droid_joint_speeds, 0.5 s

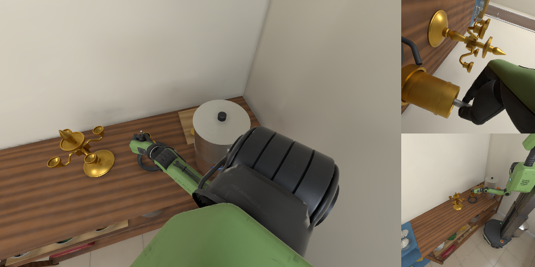R joints -6 1 101 -20 -78, 555 -206 220, 74 -59 -31, 62 78 0, 2, tips 16 33 124, 17 55 126, 6 45 63, -10 43 55. Torso joints 858. Base. Camera 96 -56 841, 35 -44 -83, -78 -63 0

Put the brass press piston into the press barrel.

[0.00, 0.00, 0.00, 0.00, 0.00, 0.83, 0.000, -0.030, 0.002, -0.003, 0.039, 0.000, 0.000, -0.002, 0.010, 0.000, -0.004, 0.008, 0.000, 0.000, 0.000, 0.000]
